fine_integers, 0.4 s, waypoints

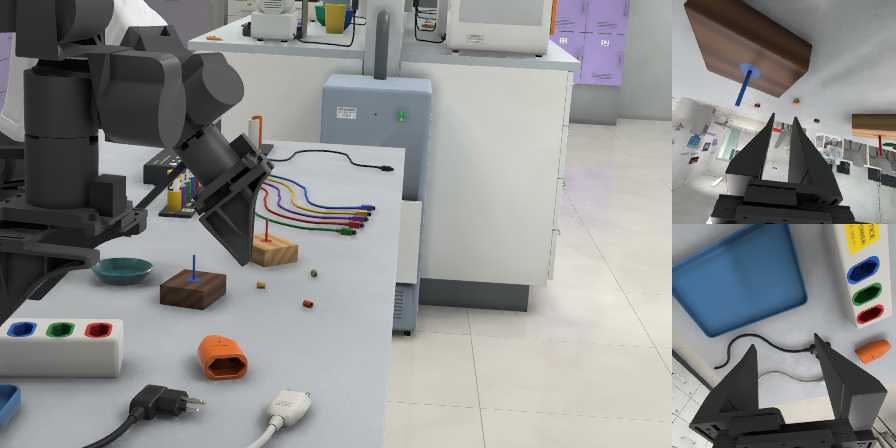R 398 -297 115, -1 1 -100, -6 100 1, 75. L 449 141 46, 65 10 -75, -23 97 -8, 24. Camera 863 -1088 417, -23 94 -25, 97 25 5
39844,-29659,11501,940,-31288,-107,7500,44891,14100,4627,-3175,24018,135,2439

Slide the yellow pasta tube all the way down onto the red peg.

39843,-29658,11501,941,-31288,-107,7500,46196,16161,1447,-2519,24416,-105,2439
